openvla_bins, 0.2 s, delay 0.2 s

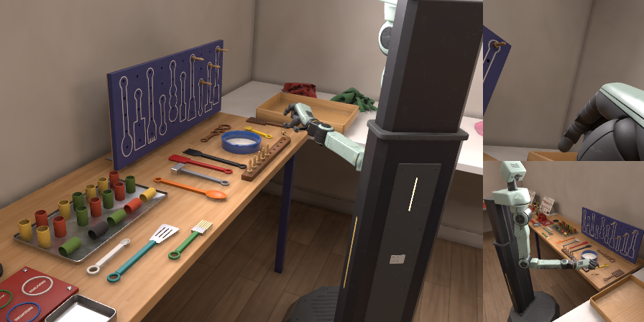R 198 -187 2012, -54 18 83, 8 -96 26, 18, tips 20 31 149, 20 82 150, 8 53 89, -13 49 79. Base. Camera 744, 5 -91 -42

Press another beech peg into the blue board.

133 133 126 106 145 163 39 128 128 128 128 128 128 128 128 128 128 128 128 128 128 128
